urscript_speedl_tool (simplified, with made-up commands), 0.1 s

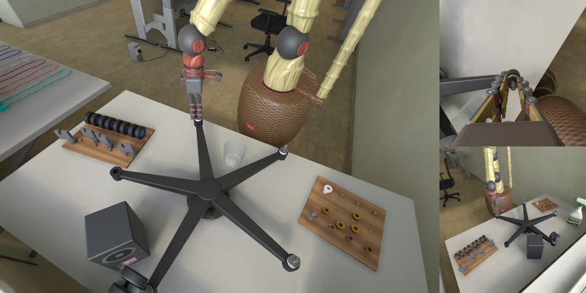R -64 536 601, 1 100 0, -4 0 100, 18. Base. Camera 679, 4 78 63, 100 -6 0

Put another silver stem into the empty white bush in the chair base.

speedl(in_tool([0.002, 0.004, -0.039, 0.00, 0.00, 0.00]), a=5)
rq_move(220)
set_base([0.000, 0.000, 0.00])
